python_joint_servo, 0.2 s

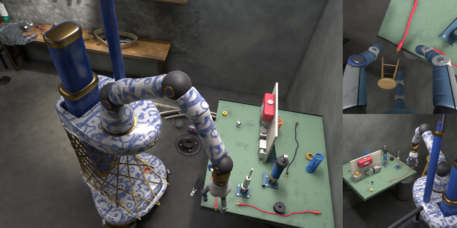R joints -11 50 -13 94 12 32 -31, 584 7 740, 9 -5 -99, 91 42 6, 75, tips 0 -49 153, 38 22 151, -38 22 151. Torso joints 475. Base. Camera 743 -520 1923, -38 51 -77, 80 60 0
arm.servo_j([-0.199, 0.873, -0.222, 1.640, 0.213, 0.562, -0.544])
arm.gripper.move(0.075)
arm.move_thumb(0.000, -0.049, 0.153)
arm.move_index(0.038, 0.022, 0.151)
arm.move_middle(-0.038, 0.022, 0.151)
torso.move(0.475)
base.move(0.000, 0.000, 0.000)

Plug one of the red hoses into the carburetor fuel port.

arm.gripper.move(0.063)
arm.move_thumb(0.000, -0.040, 0.150)
arm.move_index(0.032, 0.019, 0.149)
arm.move_middle(-0.032, 0.019, 0.149)
